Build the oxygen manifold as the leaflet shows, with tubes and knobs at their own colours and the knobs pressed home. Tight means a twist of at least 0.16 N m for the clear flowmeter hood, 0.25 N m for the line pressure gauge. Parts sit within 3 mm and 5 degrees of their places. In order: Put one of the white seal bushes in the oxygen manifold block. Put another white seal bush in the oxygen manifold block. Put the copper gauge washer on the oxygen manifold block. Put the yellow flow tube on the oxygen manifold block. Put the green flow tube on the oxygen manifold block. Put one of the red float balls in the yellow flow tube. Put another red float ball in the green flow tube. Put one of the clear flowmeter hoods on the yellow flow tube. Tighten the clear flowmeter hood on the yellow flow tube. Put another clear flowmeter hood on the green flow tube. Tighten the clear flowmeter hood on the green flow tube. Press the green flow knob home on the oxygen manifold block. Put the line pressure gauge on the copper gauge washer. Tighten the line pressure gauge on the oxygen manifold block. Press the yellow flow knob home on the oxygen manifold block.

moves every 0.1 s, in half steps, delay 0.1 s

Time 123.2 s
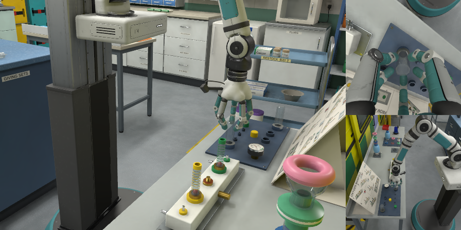C522 R551607500499600500576500565043t500470647i528491647m517524647r483524647l472491647e513453522

hold
Rt500502500i497501500m499498500r501498500l503501500
Rt500505500i494502500m497496500r503496500l506502500
Rt500505500m497496500r503496500
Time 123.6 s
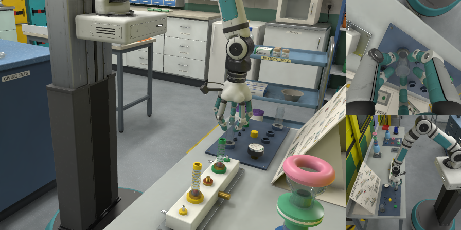C522 R551607500500600500576500565041t500471647i526491647m517523647r483523647l473491647e513453522

Rt500505500i494502500m497496500r503495500l506502500
Rt500505500i494502500m497496500r503495500l506502500
Rt500505500i494502499m497496500r503495500l506502499
Rt500505500i498501499m497496500r503495500l502500499
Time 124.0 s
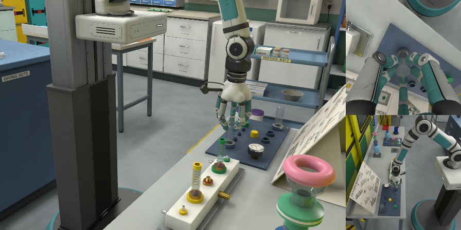C522 R551607500500600500576500565029t500478647i520493648m513518647r487518647l479493648e513453522

Rt500500499m496495500r501499500l501500499
Rt500504498i493502497m497496498r504495497l507502497
Rt500509495i486504493m494491494r508490493l514505493
Rt500514493i480506489m490487489r511485489l520507489
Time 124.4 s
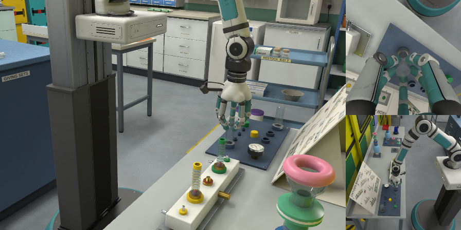C522 R551607500500600500576500565025t500479647i520494647m512516647r488516647l480493647e513453522

Rt500514493i479506488m489485489r511484489l520507489
Rm489486490
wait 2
Rm490486491r510484490
hold
R497496498
hold
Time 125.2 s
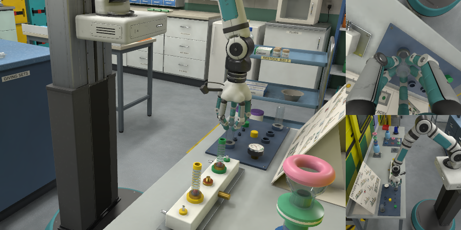C522 R551607500500600500576500565023t500480646i519494647m511515646r489516647l481494647e513453522

hold
hold
R497476500
R495452497500500497500
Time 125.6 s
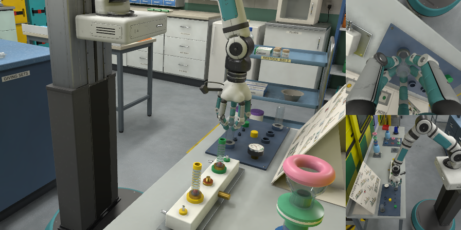C522 R551607500499600500576500565023t500480646i519494647m511515646r489516647l481494647e513453522

R489434480494496491500
R479428461489492485500
R472430439482490477500
R466438427478490475500i480504489r509483490
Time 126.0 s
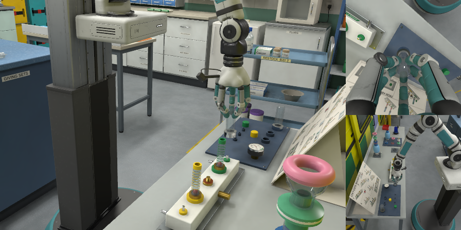C522 R549593494508599494574498568023t500480646i519494647m511515646r489516647l481494647e504443524

R463444420474492477500
R465452421473494479500
R473466442479496485500
R484482467489496492500
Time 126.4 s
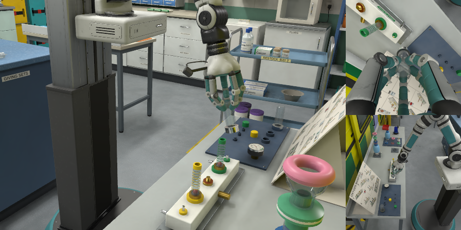C522 R542582477526594477569499572023t500480646i519494647m511515646r488516647l481494647e491434523

R493492485
R495496494498500499500
hold
hold
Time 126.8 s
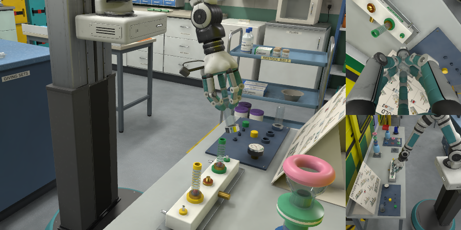C522 R541580474528593474568500573023t500480646i519494647m511515646r488516647l481494647e488432523

hold
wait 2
R493482485498496503500
R486464468497494505500
R476458444494494505500
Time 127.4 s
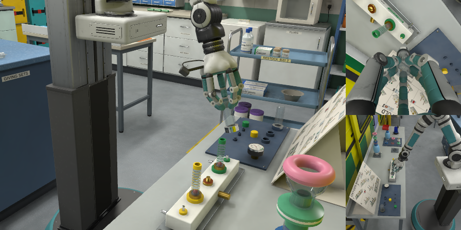C522 R541579473527593474568501574023t500480646i519494647m511515646r488516647l481494647e488432523

R466462423494492505500i479503489
R462466408493492507500
R458472402494494508500
R457478401495494511500
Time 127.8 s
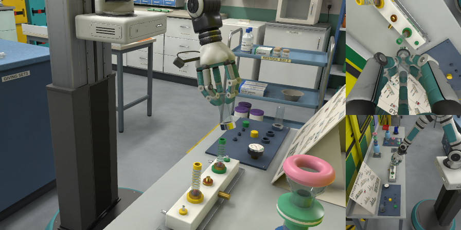C522 R535571458525593471563507577023t500480647i519494647m511515646r488516647l481494647e481430521

R457480401501492513500
R460484401512492518500
R461486399521492522500
R461492402527492524500
